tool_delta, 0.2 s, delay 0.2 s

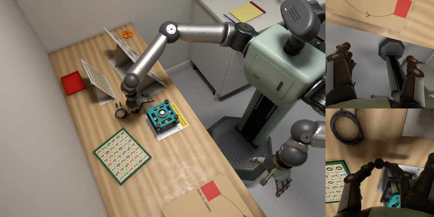R -186 1160 686, 5 100 3, 73 -6 68, 20, tips 0 -22 147, 23 103 128, 0 17 148, -23 103 128. L 368 944 258, 0 100 0, -61 0 80, 126, tips 0 76 145, 23 -74 147, 0 -74 147, -23 -74 147. Base. Camera 1222, -3 86 51, 100 4 0

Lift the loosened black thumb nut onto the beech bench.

R503496541501500500485t500504499i500500500m500493498r500500500 L500500500
